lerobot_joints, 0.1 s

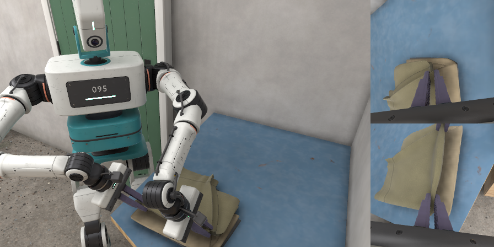R joints 75 25 -86 98 -87 55 27, 420 86 868, -6 61 -79, 64 -58 -50, 9. L joints 95 6 -121 46 95 -99 -100, 566 243 867, -16 54 -83, 64 -58 -50, 11. Torso joints 327. Base. Camera 1064 25 1533, -83 25 -50, 29 96 1
{"right_j1.pos": 75.0, "right_j2.pos": 24.9, "right_j3.pos": -85.8, "right_j4.pos": 98.4, "right_j5.pos": -86.9, "right_j6.pos": 55.2, "right_j7.pos": 26.8, "right_grip.pos": 7, "left_j1.pos": 94.6, "left_j2.pos": 5.7, "left_j3.pos": -120.9, "left_j4.pos": 46.1, "left_j5.pos": 94.6, "left_j6.pos": -99.1, "left_j7.pos": -100.2, "left_grip.pos": 8, "t1.pos": 327.1, "forward.pos": 0.0, "left.pos": 0.0, "turn_left.pos": 0.0}

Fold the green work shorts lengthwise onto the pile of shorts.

{"right_j1.pos": 74.6, "right_j2.pos": 25.3, "right_j3.pos": -85.5, "right_j4.pos": 97.4, "right_j5.pos": -86.0, "right_j6.pos": 55.5, "right_j7.pos": 25.1, "right_grip.pos": 6, "left_j1.pos": 93.5, "left_j2.pos": 3.8, "left_j3.pos": -120.9, "left_j4.pos": 42.2, "left_j5.pos": 94.4, "left_j6.pos": -99.5, "left_j7.pos": -102.1, "left_grip.pos": 6, "t1.pos": 327.1, "forward.pos": 0.0, "left.pos": 0.0, "turn_left.pos": 0.0}
